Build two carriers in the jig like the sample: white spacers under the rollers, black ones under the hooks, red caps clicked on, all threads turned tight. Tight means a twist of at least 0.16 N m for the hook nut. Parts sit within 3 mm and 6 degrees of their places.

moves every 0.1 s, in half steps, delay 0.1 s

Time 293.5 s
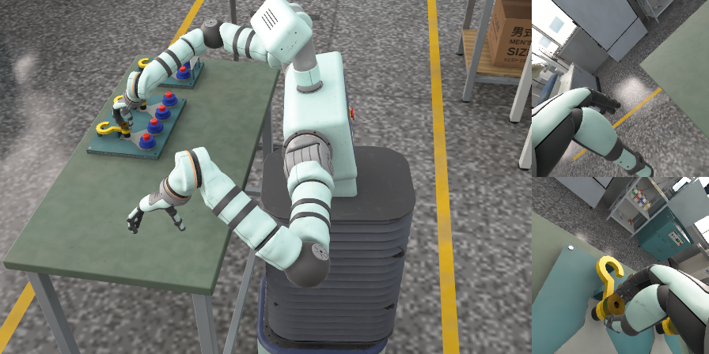C542 R378794638500600499424501565022t510522604i518557605m504555605e452732670 L437738469500600499600500496081t513510603i518411604m503411605e515732438

R500496500502482500500t501499500i500502500m500502500
R502496502500436498500t501499500i500503500m500502500
R504496503500404498500t501499500m500502500
R504498503500388500500i500501500
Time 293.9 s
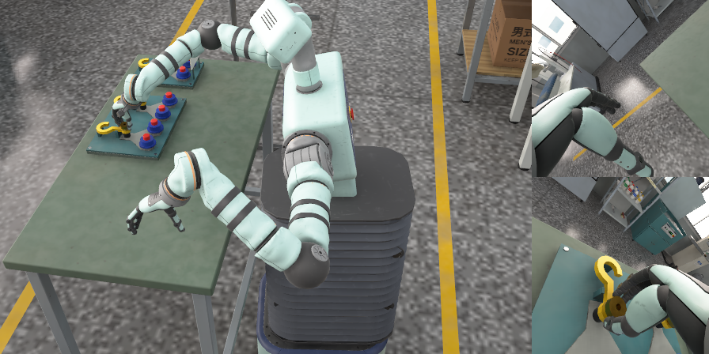C542 R377794637501600500419500559027t510519604i518559605m504558605e452731671 L436738469500600500600499496081t513510603i518411604m503411605e516732438

R504498503498384500500
R504496503498388502500
R502494502498394502500t501499500m500501500
R499496504500396502500t503505500i500497500
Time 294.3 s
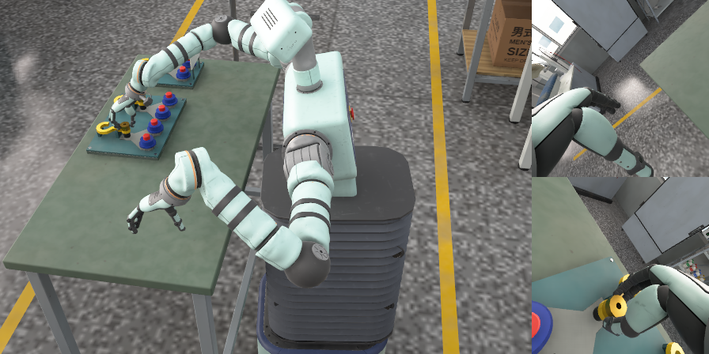C542 R378794637501600501403501478028t510519604i518560605m504559605e461734682 L437738469500600500600500496081t513510603i518411604m503411605e516732438

R499496504500392502500t502505500i500496500
R502498502498396500500t501500500
R502498500498416500500t501502500i500499500
R504498499498442502500t501506499i499496499m500498500
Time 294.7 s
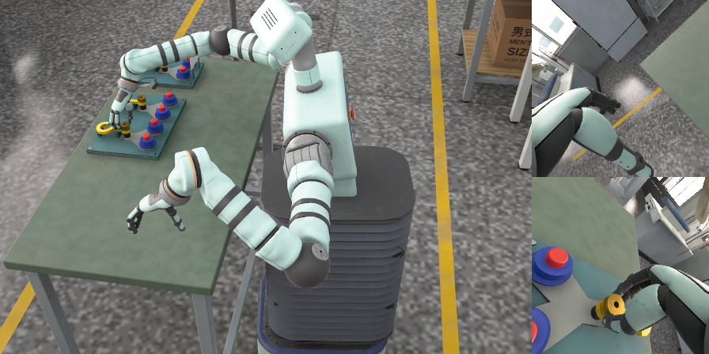C542 R377794638500600501448501415026t512521604i518559605m504560605e457743677 L437738470500600499600500496081t513510603i518411604m503411605e516732438

R504496499500472502500t501512497i499494498m500497499
R504496501502502500500i500493498
R504496501500532500500t500510498m500497500
R502496500500560500500t500507498i500494499m500498500
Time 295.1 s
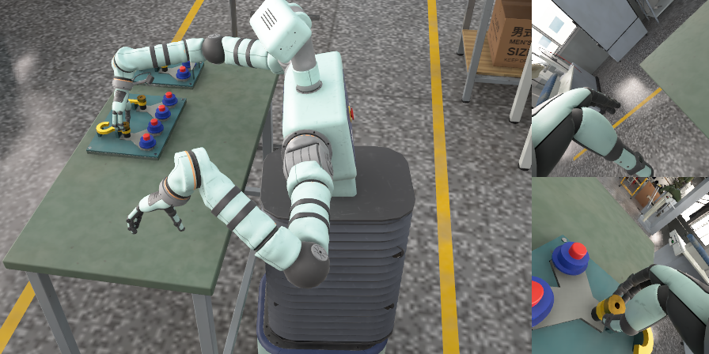C542 R378794638500600500469500405024t513522604i518559605m504558604e454745672 L437738469500600500600500496081t513510603i518411604m503411605e516732438

R502496502502590500500t501508498
R502496500500606500500t502510498i499493499
R505496497498604502500t503510498m500498500
R503496496498600502500e494454497
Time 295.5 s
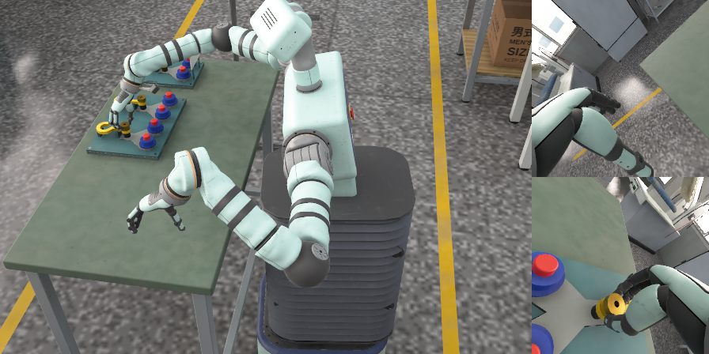C542 R377794638501600501419501441022t511523604i518558605m504557604e461739682 L437738470500600499600500496081t513510603i518411604m503411605e516732438

R500498498498604500500t504512497i500491498m500497499
R500496498500610500500
R498496498502614500500
R498496500502614500500t504510498i499494499m500499500
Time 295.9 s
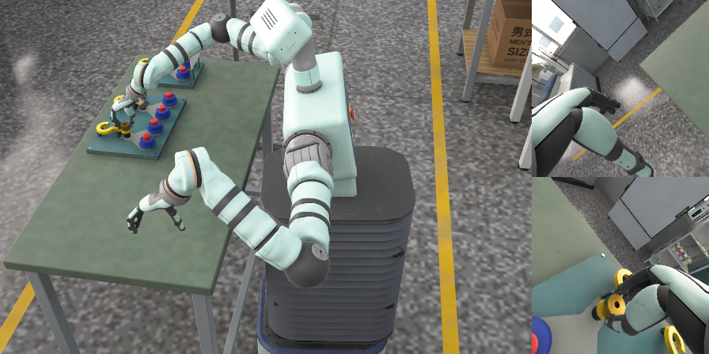C542 R378794638501600499401501516021t510523604i518557605m503556604e458731679 L437738470500600499600500496081t513510603i518411604m503411605e515732438

R500496500502594500500t502504499i499498499
R498496500502568500500t501500500i500501500m500501500
R500496502502540500500t501499500i500502500m500502500
R502496502t501499500i500503500m500502500
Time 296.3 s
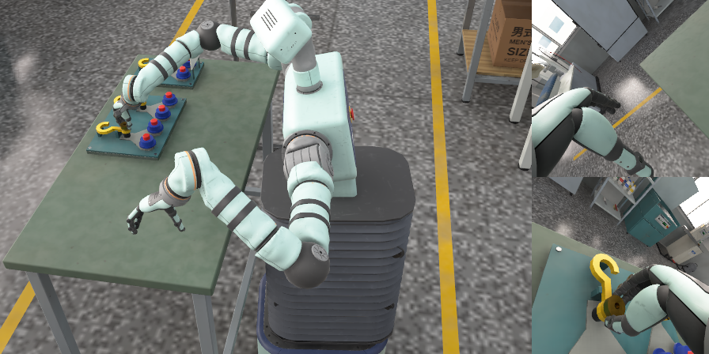C542 R377794637500600499434500575023t509521604i518557605m503556605e450731666 L437738469500600500600500496081t513510603i518411604m503411605e515732438

Rt501499500i500503500m500502500
Rt501498500i500503500m500503500
Ri500501500
Rt501499500
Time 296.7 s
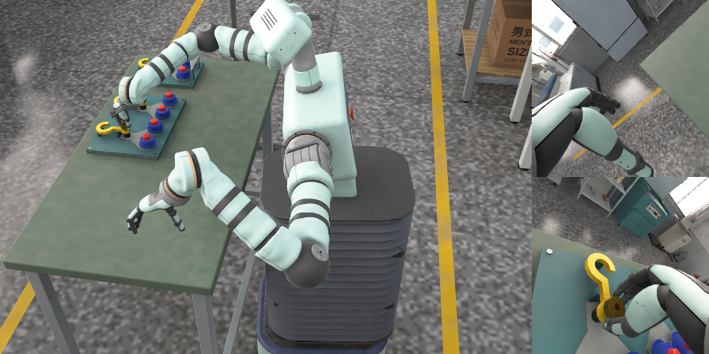C542 R377794637500600500439500579030t509518604i518561605m503559605e449731665 L437738469500600500600500496081t513510603i518411604m503411605e516732438

R502498500500490498500
R502498500500466500500e511498522
R504498503500438500500t501499500
R506498503500408500500t502499500i500501500m500501500
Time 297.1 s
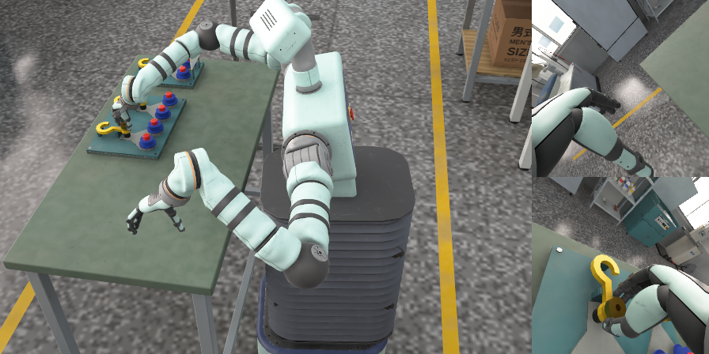C542 R377794637500600500426500567030t510518604i518561605m503560605e450730667 L436738469500600500600499496081t513510603i518411604m503411605e516732438

R504498503498392500500
R504496503498388500500t502500500
R502496502498390500500
R502496502498396502500t501500500
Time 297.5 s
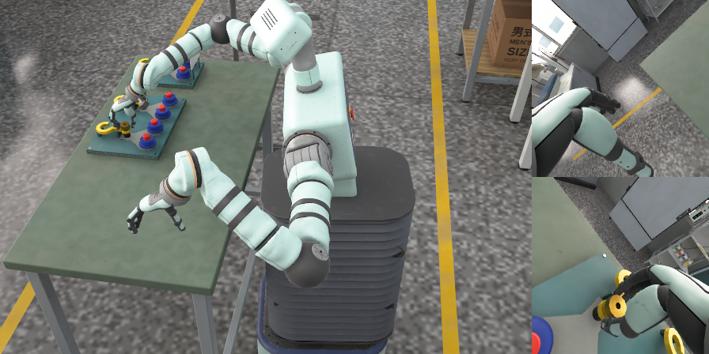C542 R378794637501600501400501493032t512517604i518562605m503561605e459733680 L437738470500600500600500496081t513510603i518411604m503411605e516732438

R500496502498398502500t501503500i500498500m500498500
R499496504498394500500t500505500i500496500m500496500
R502496502498392500500i500496500
R504496501498408502500t500504500i500496500m500496500
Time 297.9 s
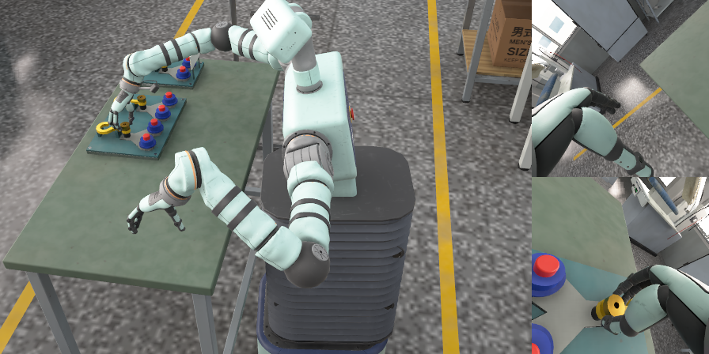C542 R377794638501600501435502424026t513520604i518560605m503559605e460739681 L437738469500600500600500496081t513510603i518411604m503411605e516732438

R504498499498434502500t500504500i500501500m500496500
R504496499500464502500t500501500i500499500m500501501
R504496501500492500500t500505499i499496499m500501500
R504498501500522500500t501510497i499492498m500499499
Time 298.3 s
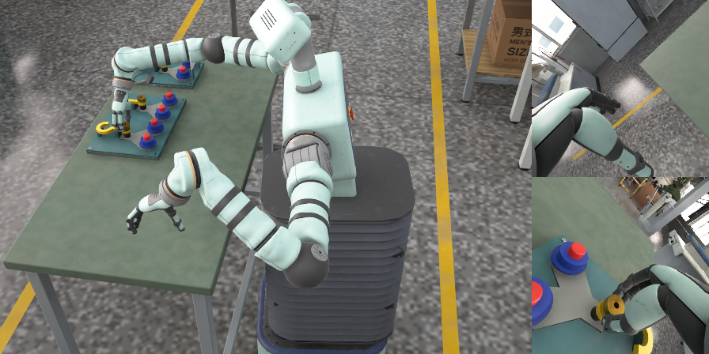C542 R378794637500600500471500404025t513521605i518560605m503557605e454745672 L436738469500600500600500496081t513510603i518411604m503411605e516732438

R502498500502550500500t501512497i499492498m500496498
R502496502502582500500t501510497i500494499m500497499
R502496500500604500500t502511497i500493498
R504496499498606502500
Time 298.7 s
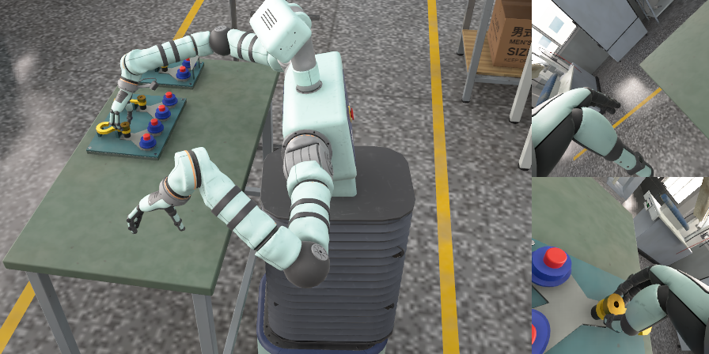C542 R377794638501600502431502428021t511523604i518558605m503555604e459742680 L437738470500600499600499496081t513510603i518411604m503411605e516732438

R503496496498602502500t503511497i500492498
R501496496498604500500e482464481
R500496498500608500500
R498496498502612500500t505511498
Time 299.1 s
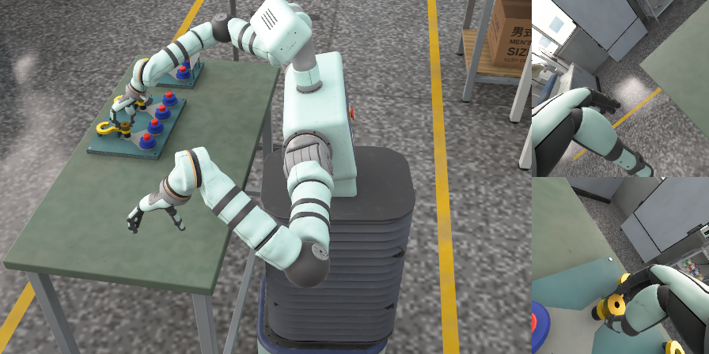C542 R378794638501600500400501499021t510523604i518557605m503555604e460732682 L437738470500600499600500496081t513510603i518411604m503411605e515732438

R498496500502614500500i499493499
R498496500502600500500t503505499i499497499
R498496500502578500500t500501500i500501500m500501500
R500496500502534500500t500500499
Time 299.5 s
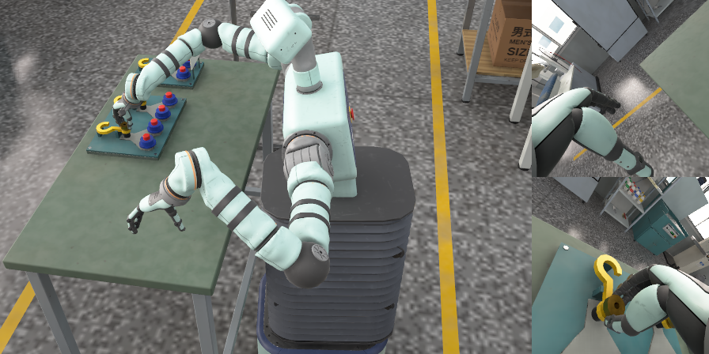C542 R378794637500600499428501569022t509522604i518557605m503555604e452730670 L437738469500600499600500496081t513510603i518411604m503411605e515732438

R502496502502482500500t501499500i501502500m500502500
R502496502500436498500t501499500i500503500m500502500e525500542
R504498503500404498500t501499500m500502500
R506498503500390500500i500501500m500502500
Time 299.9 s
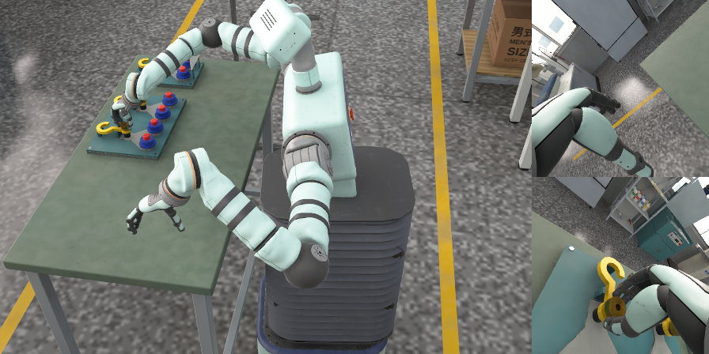C542 R377794637501600500414501550027t510519604i519560605m503558605e452730671 L436738469500600500600500496081t513510603i518411604m503411605e516732438

R504498503500388500500
R502496502500392502500t501499500m500501500
R499496504498396502500t502498500i500501500m500502500
R499496504498396500500t503503501i499497501m501497501e500548498
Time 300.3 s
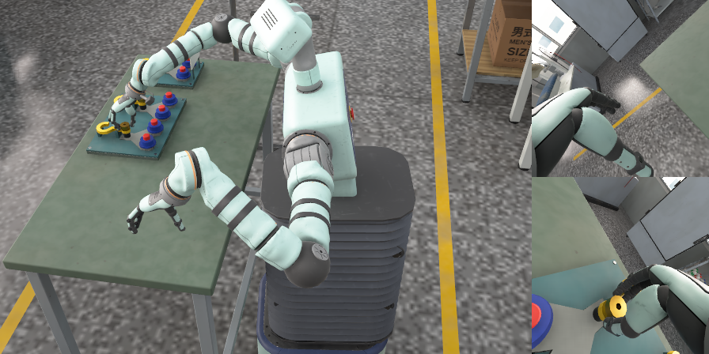C542 R378794637501600501404501470029t510519604i519560605m503560605e460733682 L437738469500600500600500496081t513510603i518411604m503411605e516732438

R501496504498392500500t502504501
R502498502498394500500t501505500i499496500m500496500
R502498500498412502500t501498500i500496500m500495500
R504498499498440502500i500498500m500495500
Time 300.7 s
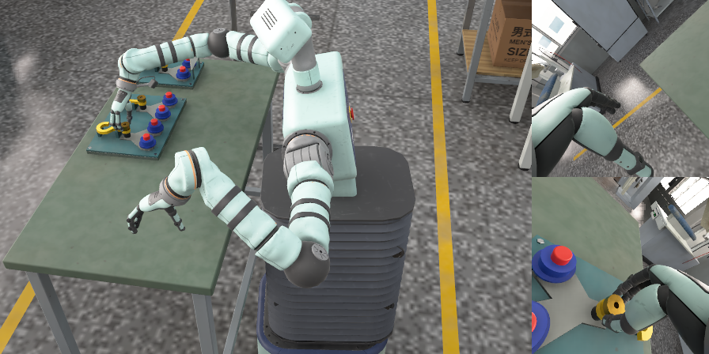C542 R377794638500600500453501412024t513521605i518559606m503557605e458743678 L437738470500600499600500496081t513510603i518411604m503411605e516732438

R504496499500470502500t500504499i500497499m500500499
R504496501502498500500t500512498i500495498m500501499
R504496503502528500500t500514497i500494498
R504496503500558500500t500511498m500498500
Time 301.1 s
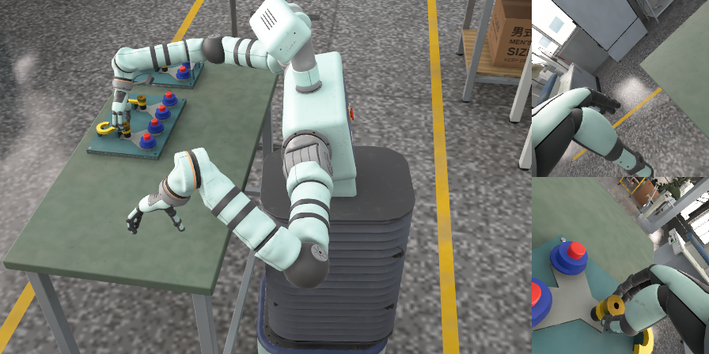C542 R378794637500600500467500406024t513521605i518558605m503556605e454745672 L437738469500600500600500496081t513510603i518411604m503411605e516732438

R502496502500588500500t501511497i499493498m500497499
R502496500500604500500t503511497i499492498m500497499
R504496499500606502500t504512497i499491498
R503496496498602502500
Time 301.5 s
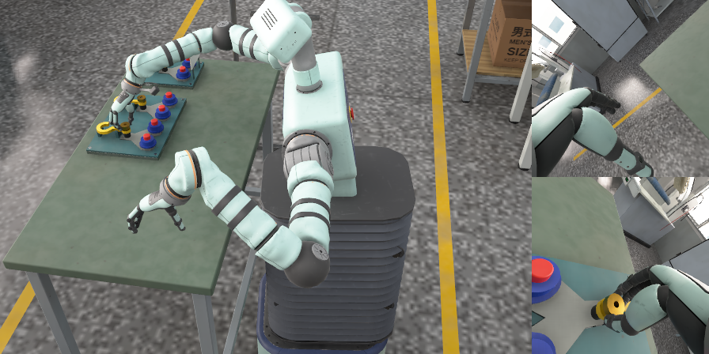C542 R378794638501600501415501447021t511523604i518558605m503555605e461739682 L437738470500600499600500496081t513510603i518411604m503411605e516732438

R501496496498604500500e481470479
R500496498500608500500
R498496498502612500500t505512497
R498496498502614500500t504510498i500493499
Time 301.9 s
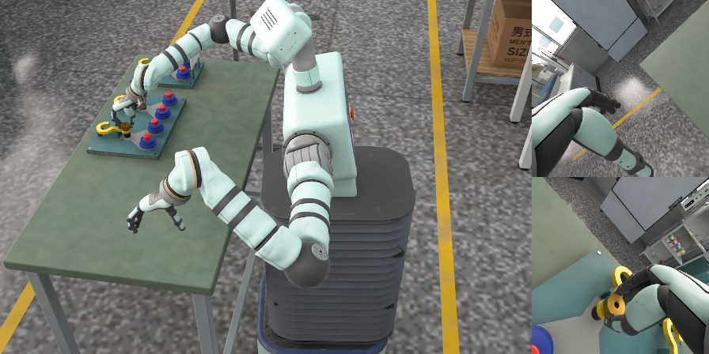C542 R378794638501600499403501524021t510523604i518557605m503555605e458732680 L437738470500600499600500496081t513510603i518411604m503411605e515732438

R498496498502596500500t502504499i500497499m500499500
R498496500502570500500t500499500i500501500m500501500
R500496500502522500500i500502500
R502496500502472500500t501499500i500503500m500502500e508498515
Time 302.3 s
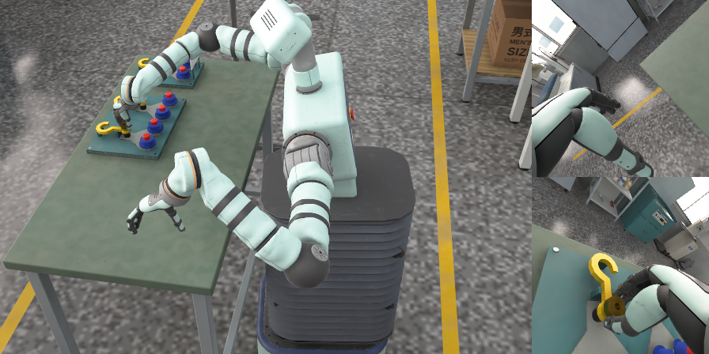C542 R377794637500600499434500575024t509520604i518557605m503556605e450732667 L437738469500600500600500496081t513510603i518411604m503411605e515732438

R504498503500430498500t501499500i500503500m500502500
R504498503500400498500t501497500i500504500m500503500
R504496503500388500500i500502500m500503500
R504496503498388500500e538508548
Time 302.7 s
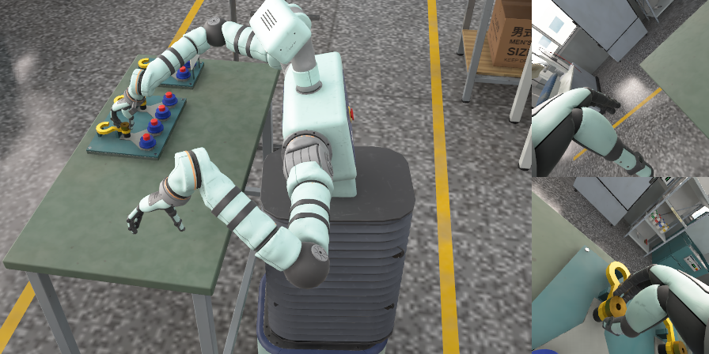C542 R377794637501600501404501527030t510518604i518561605m503559605e455732676 L437738469500600500600500496081t513510603i518411604m503411605e515732438

R502496502498392500500t501499500m500502500
R501496504498398502500t502500500
R499496504498398502500t502506500i500495500m500495500
R499496504500392500500t502505500m500495500
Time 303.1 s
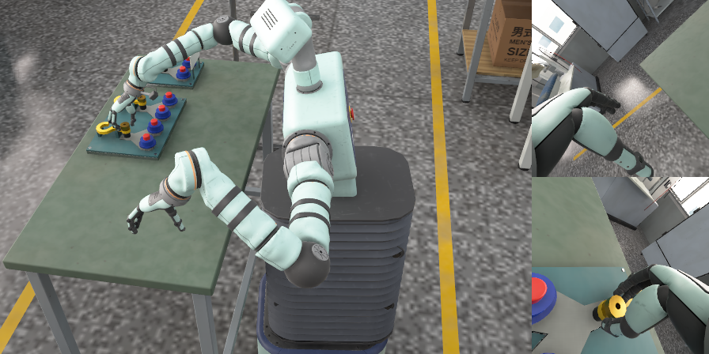C542 R378794637501600501414501449032t512517604i518562605m503561605e461735683 L437738469500600500600500496081t513510603i518411604m503411605e516732438

R502498502498396500500t501505500i500495500m500495500
R504498501498416502500t500499500i500500499m500495500
R504498499498446502500m500495500
R504496499500476500500t500504499i500496499m501500500
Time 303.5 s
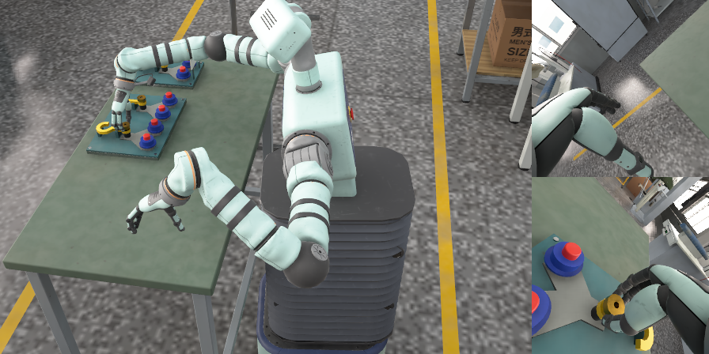C542 R377794638500600500466500406025t513520605i518559605m503555605e455744674 L436738469501600499600499496081t513510603i518411604m503411605e516732438

R504496501502506500500t501511498i500493499
R504496503500534500500t501509498i500495499
R504496503500562500500t501509498i500495499m500499499
R502498500502592500500t502509498i499494499m500497499
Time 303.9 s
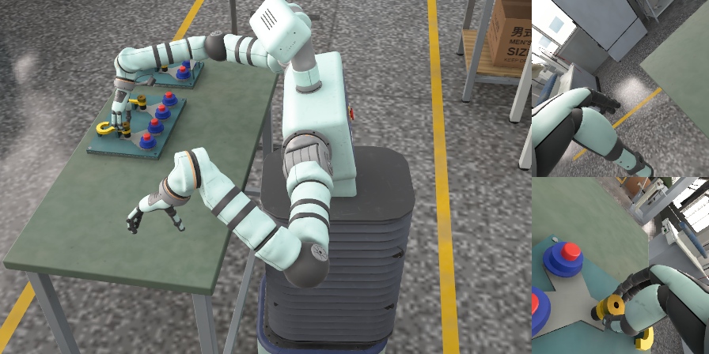C542 R378794638500600500455500411023t512522604i518558605m504556605e456744675 L437738469500600500600500496081t513510603i518411604m503411605e516732438

R502498500500606500500t502510498i499493499m500497499
R502496498498604502500t503511498i499492499
R503498496500602502500
R503498496500604500500t504511497
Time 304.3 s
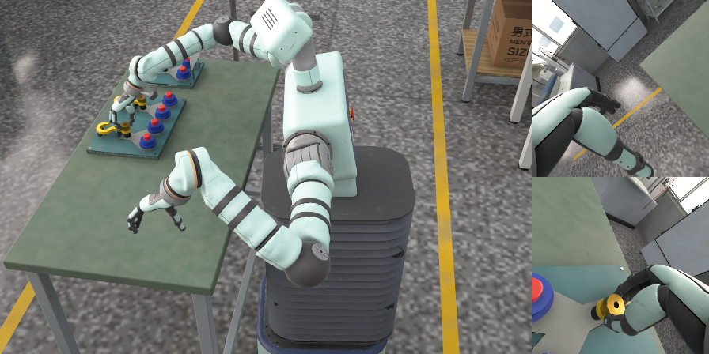C542 R378794638501600500405501468021t511522604i518557605m504555605e461735683 L437738470500600499600500496081t513510603i518411604m503411605e516732438

R500498498500608500500i500492498
R498498498502614502500
R498498500502612502500t504509498i500494498e450490424
R498496500502592500500t501503500i499499500m500499500
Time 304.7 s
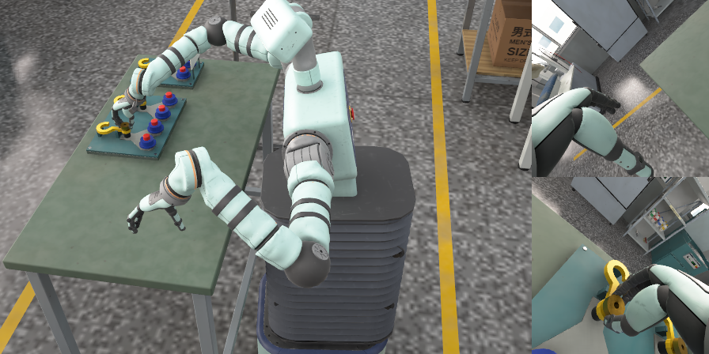C542 R378794638500600499412501548021t511522604i518556605m504555605e455732676 L437738470500600499600500496081t513510603i518411604m503411605e515732438

R498496500504566499500t500501500i499501500m500501500
R500496500502536500500t501500500i500502500m500502500
R502496500t501499500i500503500m500503500
Rt502499500i500503500m500503500
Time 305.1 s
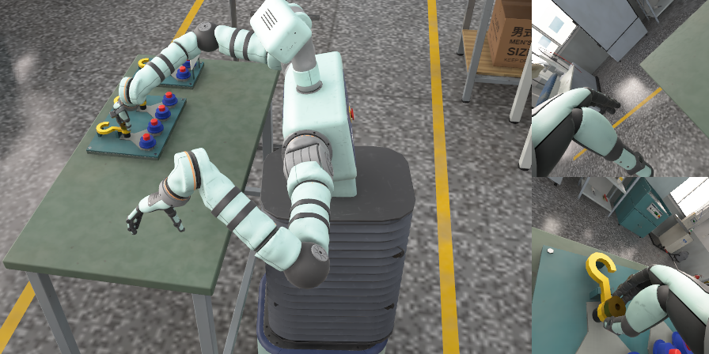C542 R377794637500600500439500579025t509519604i518558605m504556605e449730665 L436738469501600500600499496081t513510603i518411604m503411605e516732438

Rt502497500i500504500m500504500
hold
R502496500500496498500
R502496500500476498500t501500500m500501500
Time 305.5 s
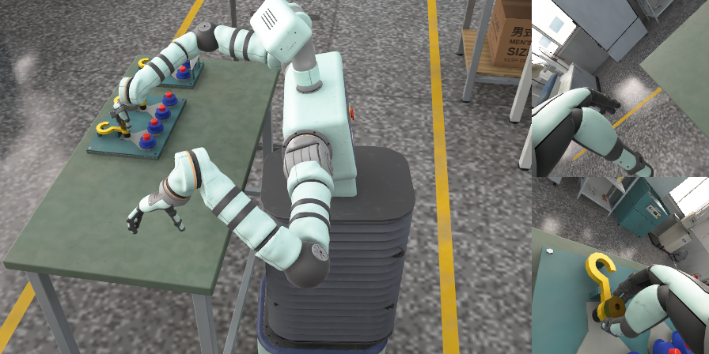C542 R377794637500600500439500579032t511517604i518562605m504560605e449730664 L437738469500600500600500496081t513510603i518411604m503411605e516732438

R502498502500450500500m500501500
R503498505500420500500
R506498503498396500500t501500500
R504498503498388500500e542508560
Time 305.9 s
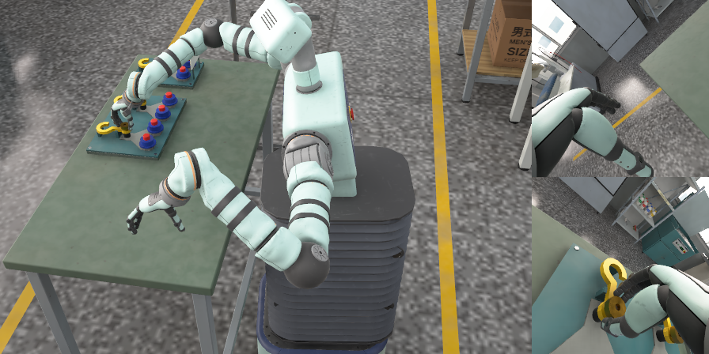C542 R377794637501600501410501543033t512517604i518562605m503561605e453731672 L437738469500600500600500496081t513510603i518411604m503411605e516732438

R504496503498388502500
R502496502498394502500
R499494504500398502500
R499496504500396502500t500505500i500495500m500495500
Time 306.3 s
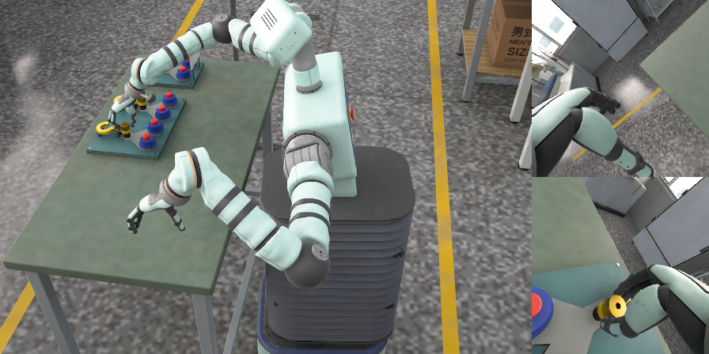C542 R378794637501600501407501463033t512517604i518562605m503562605e461733683 L437738469500600500600500496081t513510603i518411604m503411605e516732438

R502498502498390500500
R502498500498400500500i500495500m500495500
R504498499498422502500t500504500i500499500m500495500
R504496499498452502500t500499500m500498500
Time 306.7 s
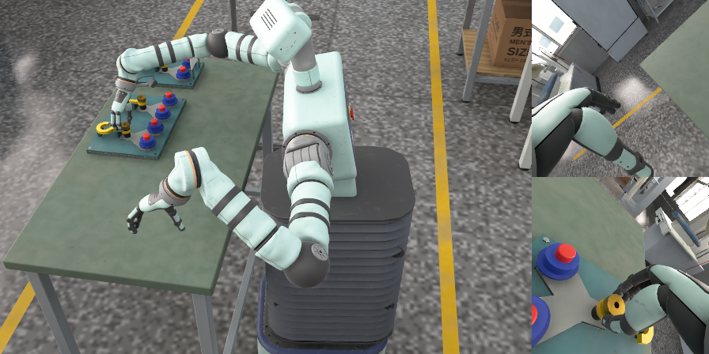C542 R377794638500600500458500409025t513520605i518559606m503557605e457743677 L436738470500600499600500496081t513510603i518411604m503411605e516732438

R504496501500480500500t500504499i500496499m500500499
R504496501502510500500t500509498i500493498m500499499
R504496503500540500500
R504496503500570500500t501509498
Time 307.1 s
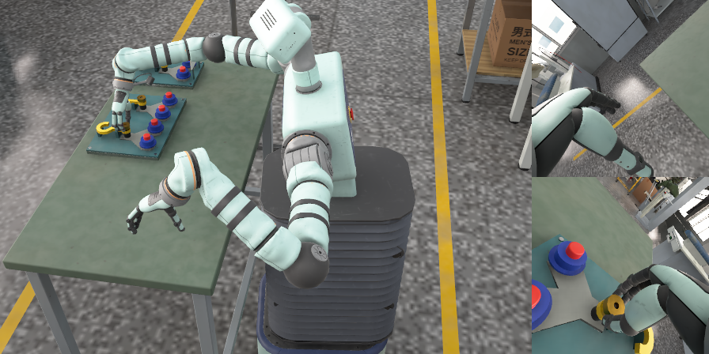C542 R377794637500600500464500407023t512521604i518558605m503556605e454744673 L436738469500600500600500496081t513510603i518411604m503411605e516732438

R502496500502596500500t502510498i499494499m500498500
R502496498500606500500t503511497i499493498m500497499
R502496498498604502500i499492498
R502498498498602502500t504512497i500491498m500497499
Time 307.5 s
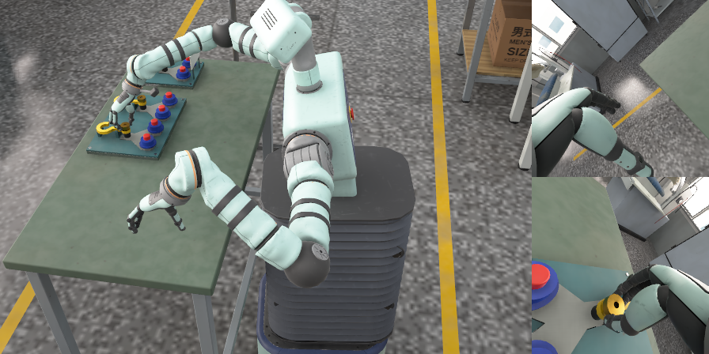C542 R378794638501600501411501454021t511522604i518557605m503555605e461737683 L437738470500600499600500496081t513510603i518411604m503411605e516732438

R502498498500606500500
R500496498500612500500
R498496498502614502500
R498496498502608500500t503508499i499495499m500499500e450490422
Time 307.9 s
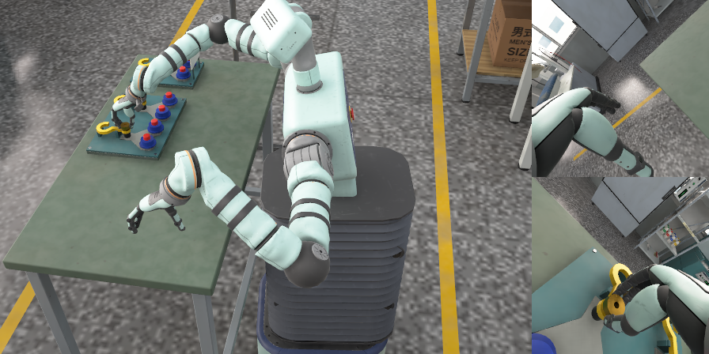C542 R378794638501600499406501533021t511522604i518557605m503554605e457731678 L437738470500600499600500496081t513510603i518411604m503411605e515732438

R498496498502586500500t501502500i500499500m500499500
R500496500502560500500t501500500i500501500m500501500
R502496500502530500500t501500500i500502500m500502500
Rt501499500i500503500m500502500
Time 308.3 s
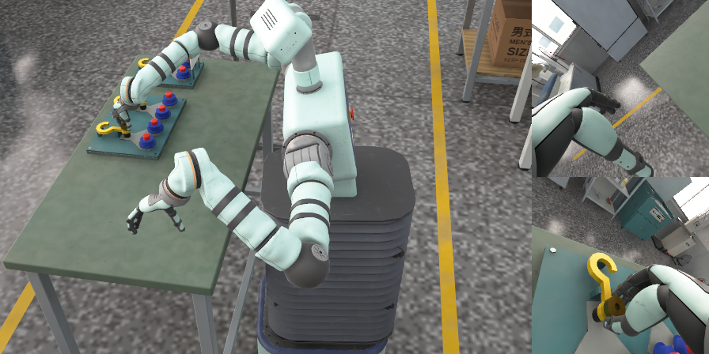C542 R377794637500600499438500578024t510520605i518557605m503556605e449730666 L436738469500600500600499496081t513510603i518411604m503411605e515732438

Rt501499500i500503500m500502500
Rt501498500m500503500
Rt501498499
hold
R502498502500484498500i500501500m500502500
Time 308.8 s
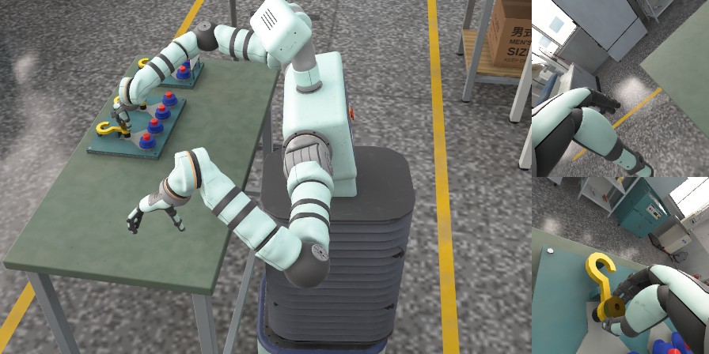C542 R377794637500600500439500579030t510518604i518560605m503559605e449730664 L437738469500600500600500496081t513510603i518411604m503411605e516732438

R502498502500458498500t501500500
R504498503500428500500t502500501
R504496501498402500500m501501500
R504496503498390500500e544508565
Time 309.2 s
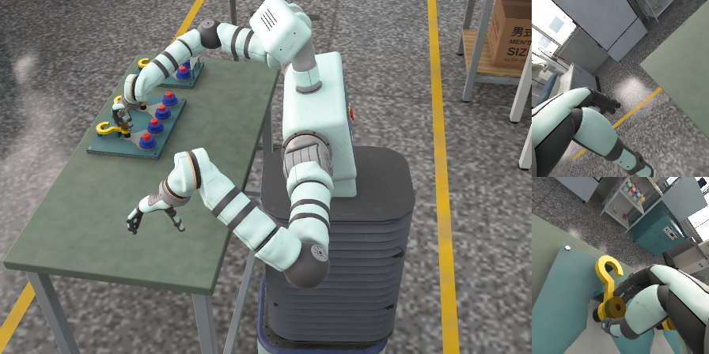C542 R377794637501600501418500557032t511517604i518561605m503561605e452731671 L437738469500600500600500496081t513510603i518411604m503411605e516732438

R504496503498388502500
R502496502498392502500
R499496504498396502500
R500496502498398500500e501554496
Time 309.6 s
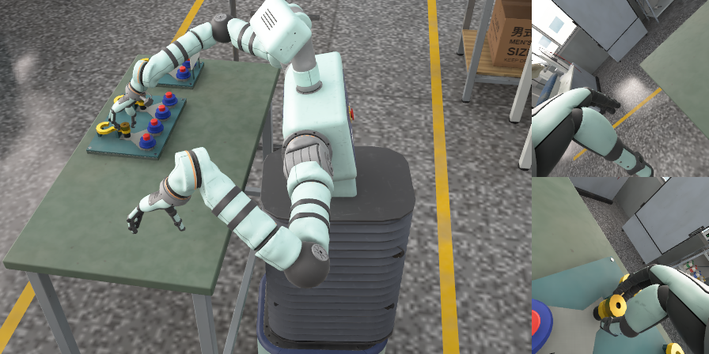C542 R378794637501600501403501477032t512517605i518561605m504561605e460733682 L437738470500600500600500496081t513510603i518411604m503411605e515732438

R502496502498394500500
R504498503498396502500t500505500i499496500m500496500
R502498500498416502500t500506500i499495500m500495500
R502498498498442502500
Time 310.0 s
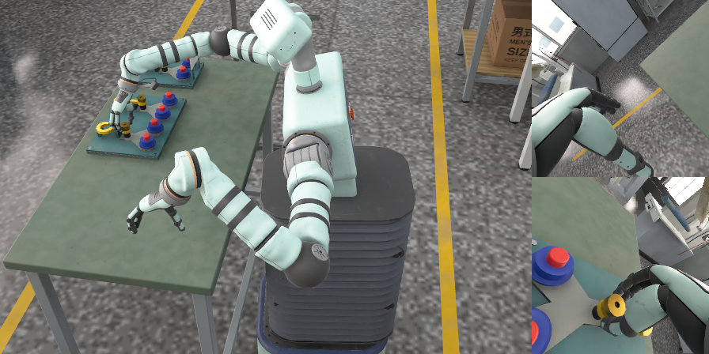C542 R378794638500600501447501415030t513518605i518561605m504561605e458744678 L437738470500600499600500496081t513510603i518411604m503411605e516732438

R504496499500472502500t500500499i500501500m500495500
Rm500495500
Rt500504499i500497499m500500499
Rt501513497i500491498m500498498
